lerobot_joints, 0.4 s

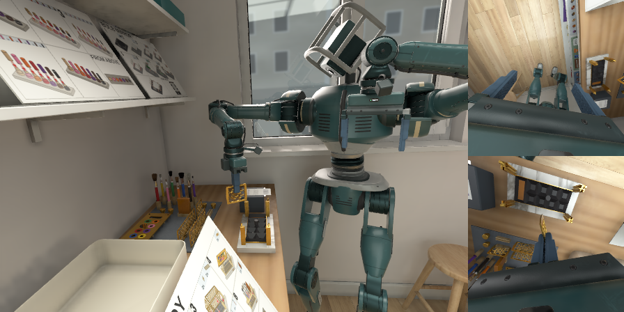R joints 100 66 -107 115 -90 82 86, 403 -294 196, 0 -1 -100, 60 80 -1, 1. L joints 110 34 -85 105 -69 101 -106, 402 112 379, 0 0 -100, 0 -100 0, 110. Torso joints 434. Base. Camera 1068 155 517, -80 -54 -24, -55 84 -6
{"right_j1.pos": 100.2, "right_j2.pos": 65.7, "right_j3.pos": -106.9, "right_j4.pos": 115.5, "right_j5.pos": -89.7, "right_j6.pos": 81.7, "right_j7.pos": 86.3, "right_grip.pos": 1, "left_j1.pos": 110.3, "left_j2.pos": 34.3, "left_j3.pos": -85.2, "left_j4.pos": 105.1, "left_j5.pos": -69.3, "left_j6.pos": 100.9, "left_j7.pos": -106.4, "left_grip.pos": 100, "t1.pos": 434.1, "forward.pos": 0.0, "left.pos": 0.0, "turn_left.pos": 0.0}

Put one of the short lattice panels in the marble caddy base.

{"right_j1.pos": 101.0, "right_j2.pos": 54.2, "right_j3.pos": -107.1, "right_j4.pos": 111.4, "right_j5.pos": -86.8, "right_j6.pos": 80.1, "right_j7.pos": 110.7, "right_grip.pos": 0, "left_j1.pos": 110.3, "left_j2.pos": 34.3, "left_j3.pos": -85.2, "left_j4.pos": 105.0, "left_j5.pos": -69.3, "left_j6.pos": 101.0, "left_j7.pos": -106.4, "left_grip.pos": 100, "t1.pos": 433.6, "forward.pos": 0.1, "left.pos": 0.1, "turn_left.pos": 0.0}
